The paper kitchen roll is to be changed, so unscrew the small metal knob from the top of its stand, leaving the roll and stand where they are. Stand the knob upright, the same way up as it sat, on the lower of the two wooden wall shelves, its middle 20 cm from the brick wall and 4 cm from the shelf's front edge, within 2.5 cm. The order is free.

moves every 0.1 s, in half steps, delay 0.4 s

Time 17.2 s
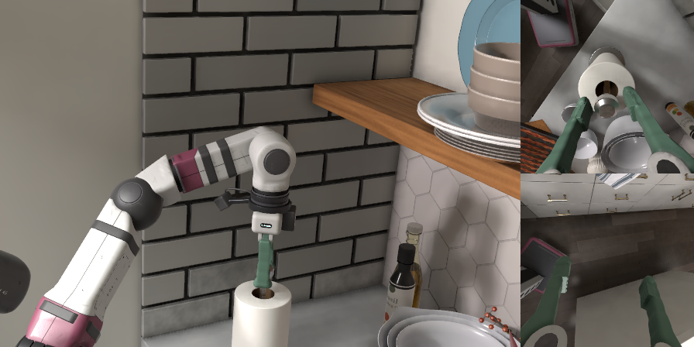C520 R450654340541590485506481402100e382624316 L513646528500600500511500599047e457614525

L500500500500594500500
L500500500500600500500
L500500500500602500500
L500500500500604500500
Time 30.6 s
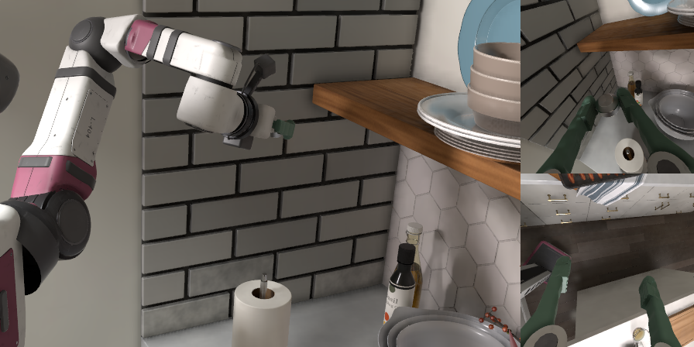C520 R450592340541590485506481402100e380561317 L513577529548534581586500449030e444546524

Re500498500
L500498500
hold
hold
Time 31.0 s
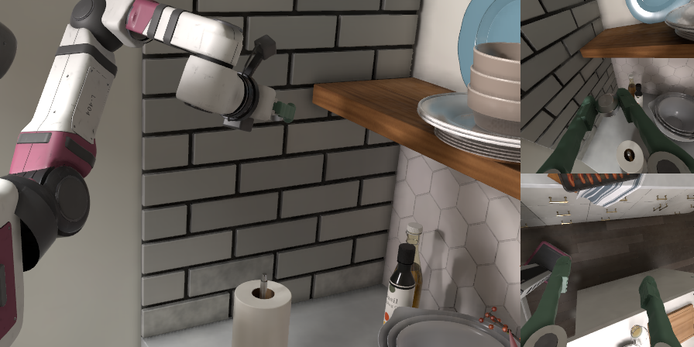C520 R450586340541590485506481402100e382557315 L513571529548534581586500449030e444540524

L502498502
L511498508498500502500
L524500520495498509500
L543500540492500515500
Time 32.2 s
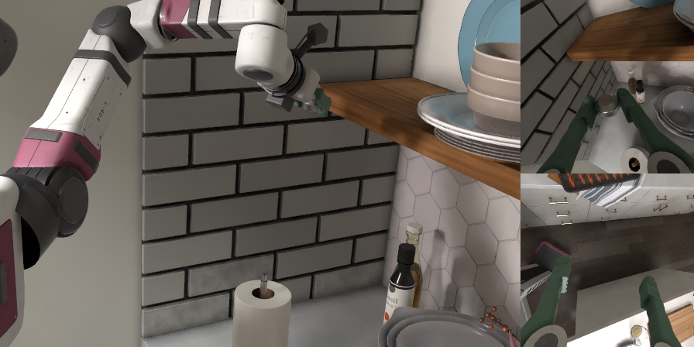C520 R450586340541590485506481402100e382557316 L533571548544551574582511444030e453545526

L574494571504532477500
L563492563508526472500
L551490548510520472500
L533492531509514478500
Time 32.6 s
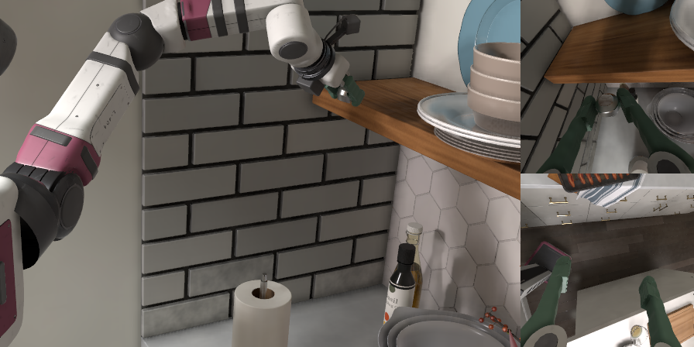C520 R450586340541590485506481402100e382557315 L549570562558554561569508428030e459550527

L517492515508506487500
L507496503
L502498498502502498500
hold
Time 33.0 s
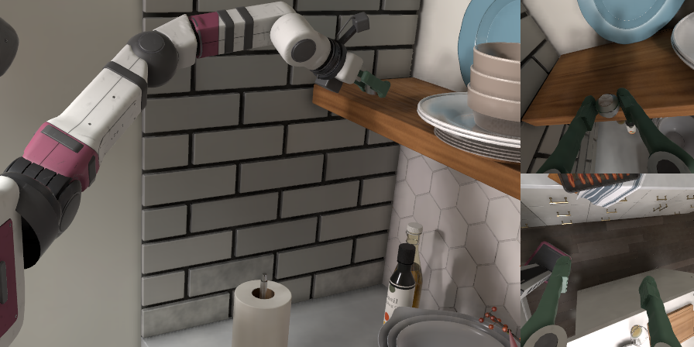C520 R450586340541590485506481402100e382557315 L562569575576539552556501417030e463556530

hold
L503502504
L507502507
L511504508
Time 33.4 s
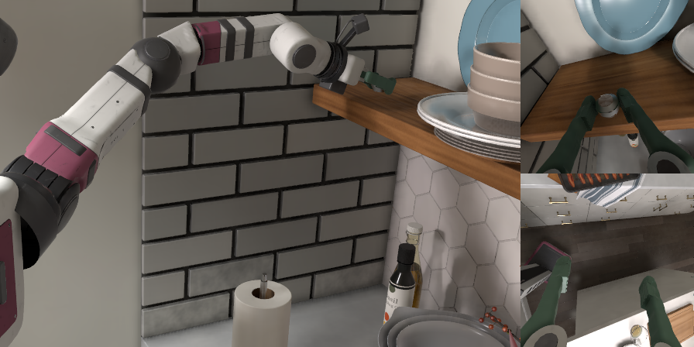C520 R450586340541590485506481402100e382557315 L563569576579534551554501416030e463557530

L516504510
L518506511
L516510514
L516520514500500498500
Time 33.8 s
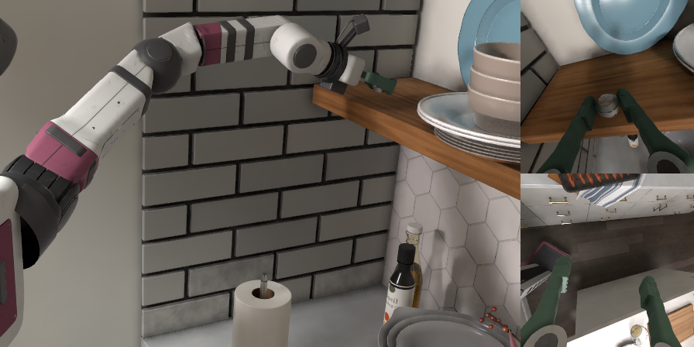C520 R450586340541590485506481402100e382557316 L564569577579534551554500416030e464557530

L514530512
L507528507
L502522502
L500514500
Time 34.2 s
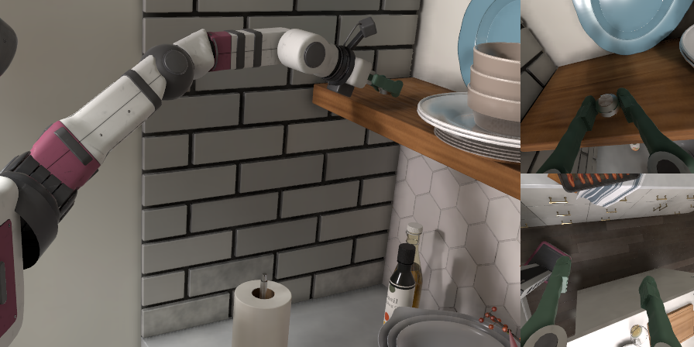C520 R450586340541590485506481402100e382557315 L568571580579534551554501416030e470560527

L500508500
hold
hold
L500506500
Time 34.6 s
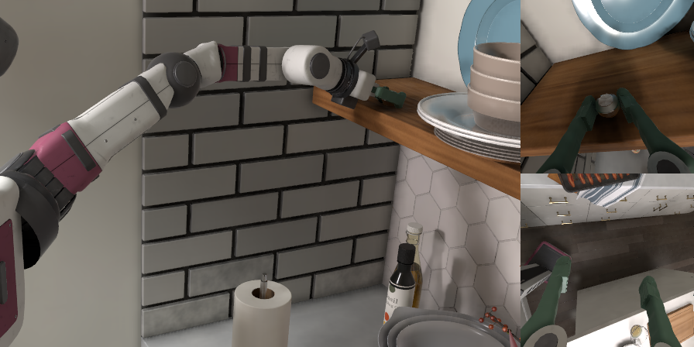C520 R450586340541590485506481402100e382557316 L570577581579534551554500416030e471562527

hold
hold
L500506500498500502525
hold
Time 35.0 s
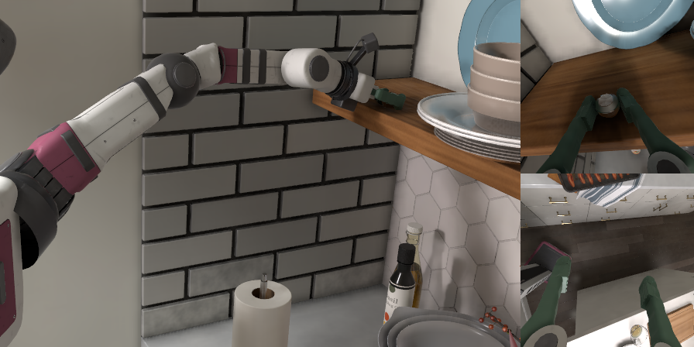C520 R449586340541590485506481402100e382557316 L570577581579533551554500416030e471562527

hold
hold
hold
hold
hold
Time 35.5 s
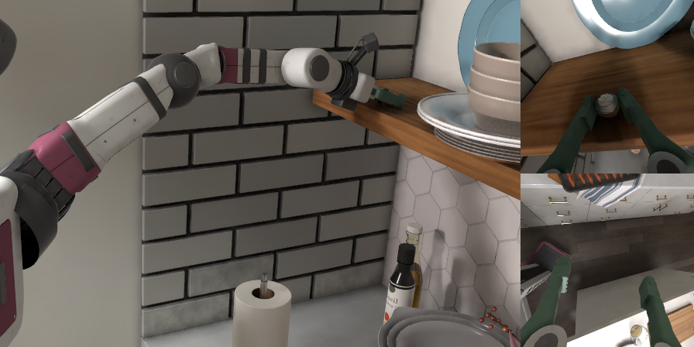C520 R450586340541590485506481402100e382557316 L570577581579533551554500416032e471562527

hold
L500506502498500502508
L496496501
L491482495500500500500
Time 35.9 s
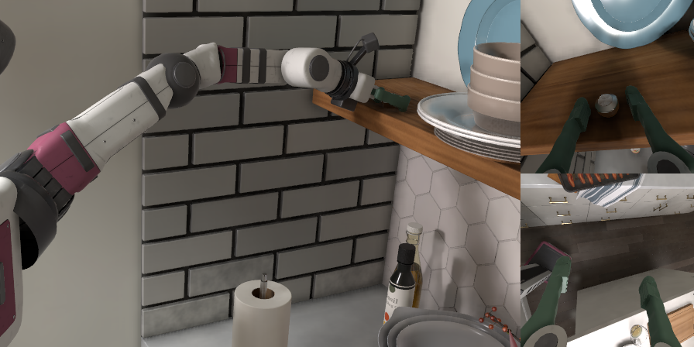C520 R449586339541590485506481402100e382557316 L569577581579534551554500416054e471562527

L482462489
L473452482
L466444477
L464442476
L464448478
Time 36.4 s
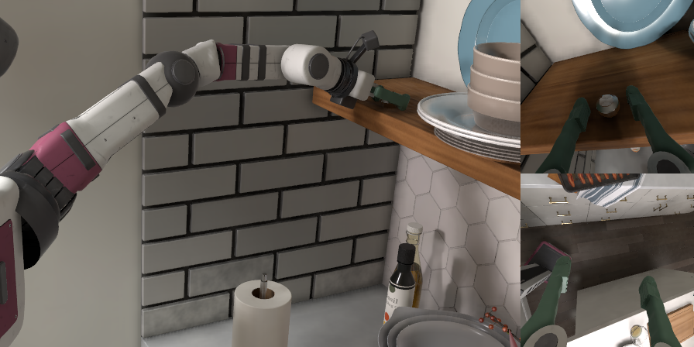C520 R450586340541590485506481402100e381557316 L568575580579534551554500416055e469559528

L467456483
L476466488
L482478491
L491488493
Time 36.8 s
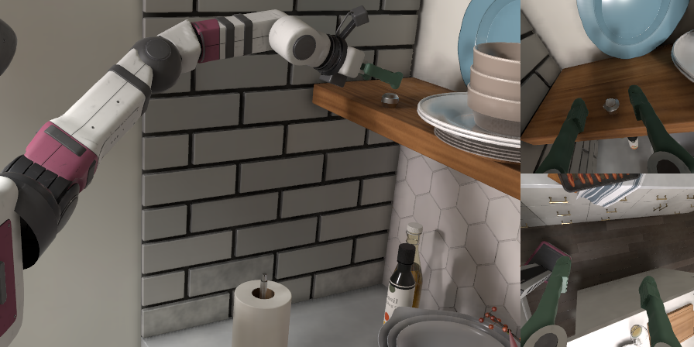C520 R449586339541590485506481402100e382557315 L561562575579533551554500416062e461556531

L497496496
hold
hold
hold
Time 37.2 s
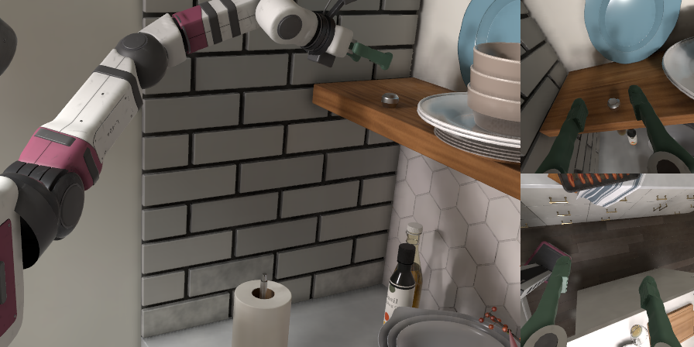C520 R450586340541590485506481402100e382557316 L556555573579534551554500416062e457556533

hold
hold
hold
hold
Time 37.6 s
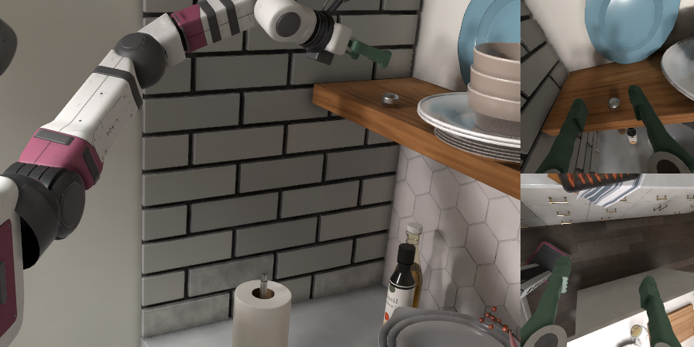C520 R450586340541590485506481402100e382557316 L556555573579534551554500416062e457556533

hold
hold
hold
hold
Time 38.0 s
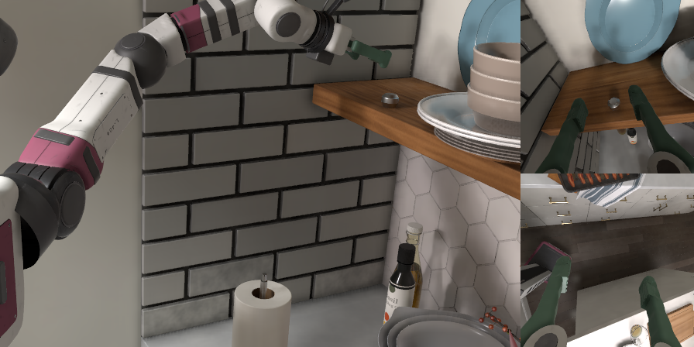C520 R450586340541590485506481402100e382557316 L556555573579534551554500416062e457556533

hold
hold
hold
hold
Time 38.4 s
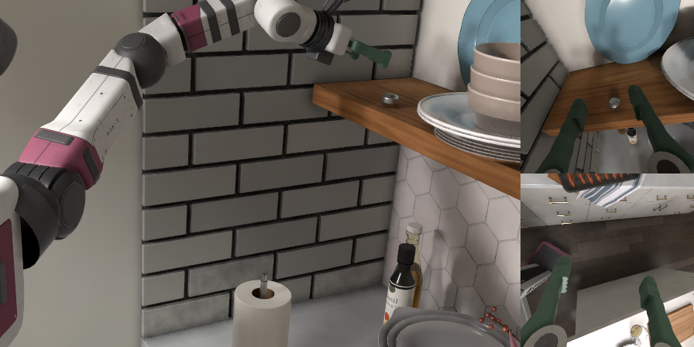C520 R450586340541590485506481402100e382557316 L556555573579534551554500416062e457556533

done
